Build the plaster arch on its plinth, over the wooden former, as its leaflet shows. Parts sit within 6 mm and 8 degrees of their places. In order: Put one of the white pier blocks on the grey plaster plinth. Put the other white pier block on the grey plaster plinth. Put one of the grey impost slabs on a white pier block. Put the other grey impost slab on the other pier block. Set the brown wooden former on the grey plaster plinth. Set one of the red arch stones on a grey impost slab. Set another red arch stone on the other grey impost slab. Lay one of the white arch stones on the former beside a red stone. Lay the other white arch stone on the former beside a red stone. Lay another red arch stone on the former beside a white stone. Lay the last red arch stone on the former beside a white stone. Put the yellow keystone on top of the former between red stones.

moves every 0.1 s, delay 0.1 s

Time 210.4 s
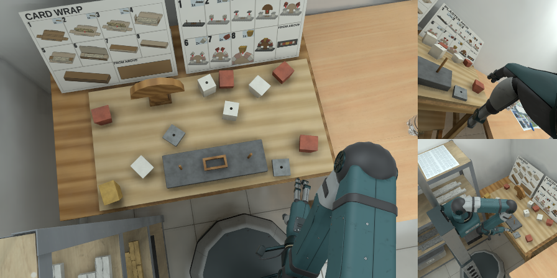C577 R563738259510588546529453583096t515488623i521606624m504606625e571642269

hold
B500500496
B500500487
B500500473
B500500460
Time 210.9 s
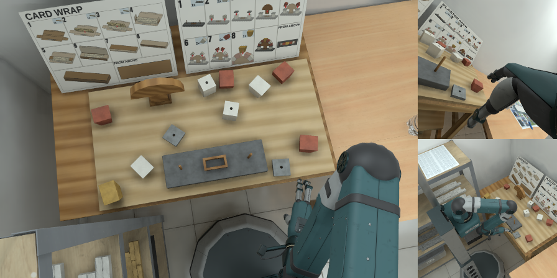C577 R565738258511588546531453583096t515488623i521606624m504606625e572642269

R501500500 B500500448
B500500439
B500500431
B500500426
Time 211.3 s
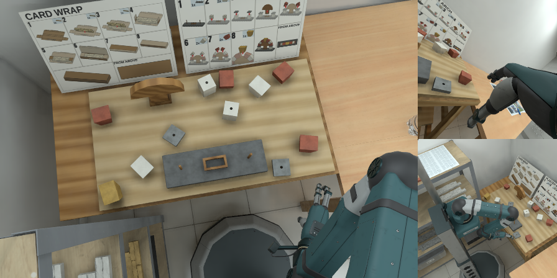C577 R578738255519588543544453577096t515488623i521606624m504606625e586642265

B500500423
B500500423
B500500426
B500500431
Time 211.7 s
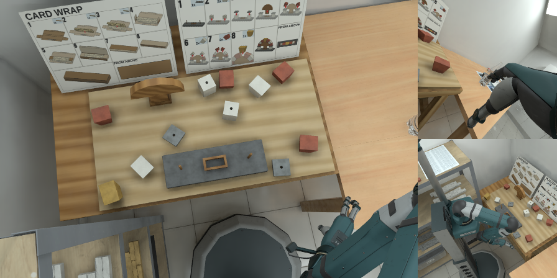C577 R598738246529588537562453563096t515488623i521606624m504606625e609642252

B500500438
B500500447
B500500458
B500500471
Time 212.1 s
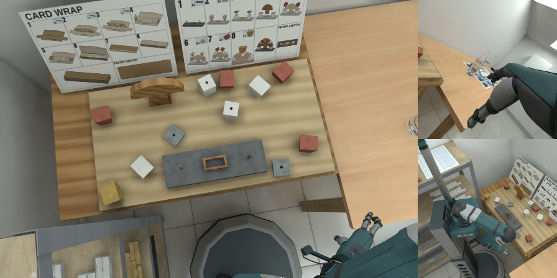C577 R608738238534588533570453554096t515488623i521606624m504606625e619642244

B500500484
R499500500 B496500495
B484500500
B470500501
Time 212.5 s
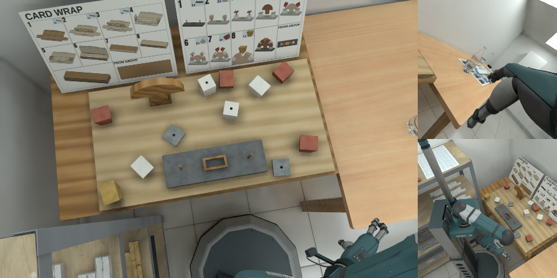C577 R610738235535588531572453551096t515488623i521606624m504606625e623642239

B465500501
B472500500
B486500500
hold
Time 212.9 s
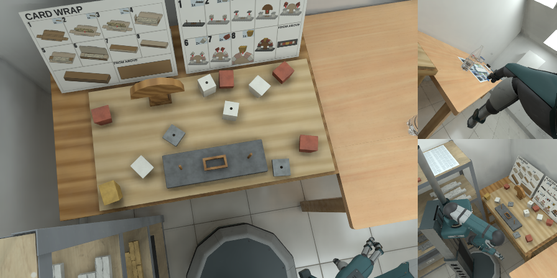C577 R605737222535588532572453550096t515488623i521606624m504606625e618642228

hold
hold
hold
hold
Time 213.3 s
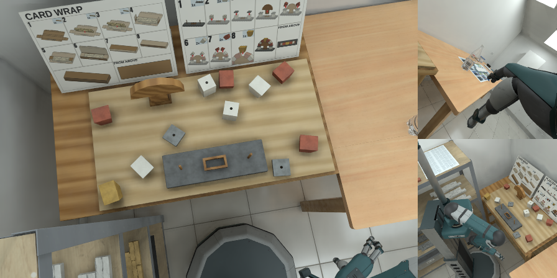C577 R605738223535588531572453551096t515488623i521606624m504606625e618642227

hold
R492496514500493500500t500506501i500494501m500493500
R482490528499486500500t500512501i500488501m500488500
R475486540499481499500i500486501m500488500
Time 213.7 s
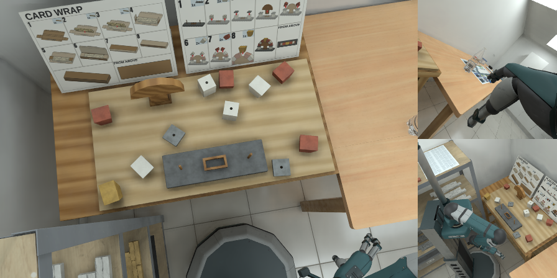C577 R603737226533588533569453555096t515491624i521602625m504603625e616641229

R471485547500478498500t500513500i500488500m500488500
R469484550501478497500t500505501i500498500m500498500
R467484551502478496500t501518500i500490500m500494500
R466484551504479495500t500505500i500498500m500499500
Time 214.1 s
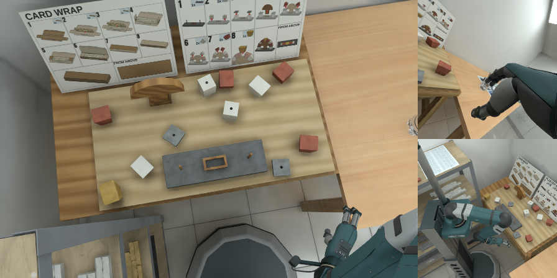C577 R591730246525587542547451574072t515504625i521590626m504592625e599630247

R465484551506481494500t501519499i500488500m500493500
R465484550508482494500t499495500i500502500m500498500
R465484550509483494500m500498500
R464485550511485494500
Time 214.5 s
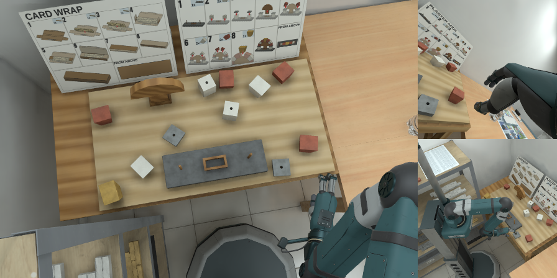C577 R576723268519581556521441578055t515515625i521583626m504587625e579621257

R463486549512486494500
R462486549513487495500
R462486549512488495500
R461485549506489496500
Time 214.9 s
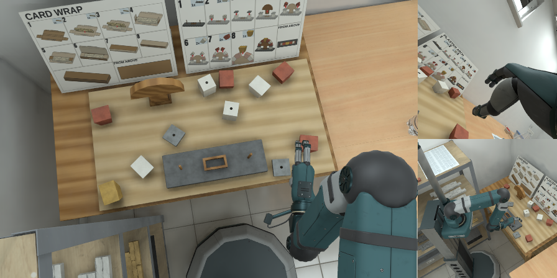C577 R561717290513569572500428569064t515507625i521587626m504587625e563617261

R461484550499490496500
R460484550491490496500
R459484549485491496500
R459484548481491496500
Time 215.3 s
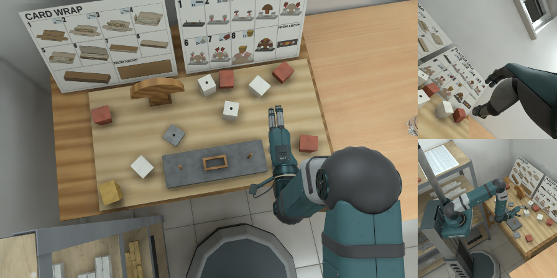C577 R544711311506572569485432572064t515507625i521587626m504587625e550606260

R459484548479492495500
R458484547478492495500
R457485546478492494500
R456486546478492494500
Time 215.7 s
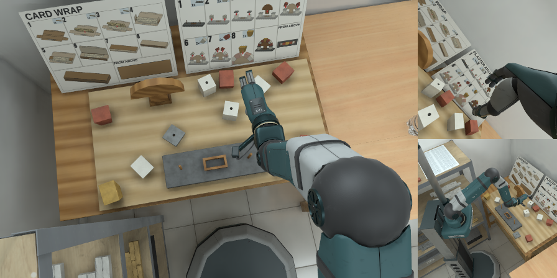C577 R526705331505589546471457586064t515507625i521587626m504587625e541588254

R456487545478492494500
R456488543480493494500
R458489540482494495500
R465491532486495496500
